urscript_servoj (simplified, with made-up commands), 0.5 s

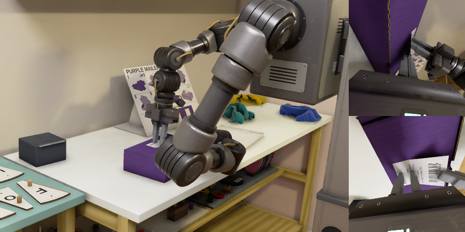R joints 79 -2 -106 69 -65 -4 69, 526 19 888, 2 10 -99, -100 -5 -2, 18. L joints 23 19 -98 107 70 -37 -70, 444 19 901, 88 -35 -32, 35 2 94, 0. Torso joints 845. Camera -382 1250 1390, 55 -79 -26, -81 -58 6
right: servoj([1.3750, -0.0427, -1.8551, 1.2064, -1.1420, -0.0687, 1.2019])
right: rq_move(214)
left: servoj([0.4003, 0.3336, -1.7031, 1.8738, 1.2229, -0.6402, -1.2244])
left: rq_move(255)
set_torso([0.845])

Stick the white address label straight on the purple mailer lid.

right: servoj([1.3653, -0.0393, -1.8618, 1.2046, -1.1291, -0.0790, 1.1965])
left: servoj([0.4056, 0.3403, -1.7048, 1.8823, 1.2136, -0.6429, -1.2201])
left: rq_move(227)
